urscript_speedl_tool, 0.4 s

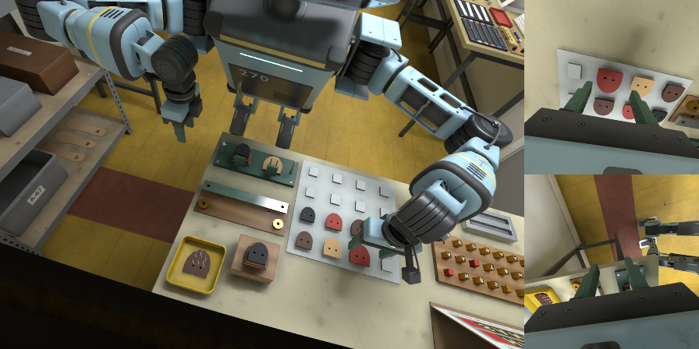R -122 540 462, 0 100 0, 23 0 97, 46. L 346 584 181, 1 100 1, -97 1 24, 67. Base. Camera 650, 13 84 53, 99 -15 0

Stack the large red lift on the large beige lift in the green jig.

speedl(in_tool([0.000, 0.000, 0.000, 0.00, 0.00, 0.00]), a=5) # right
rq_move(149) # right
speedl(in_tool([0.011, -0.014, 0.046, 0.00, 0.00, 0.00]), a=5) # left
rq_move(100) # left
set_base([0.000, 0.000, 0.000])
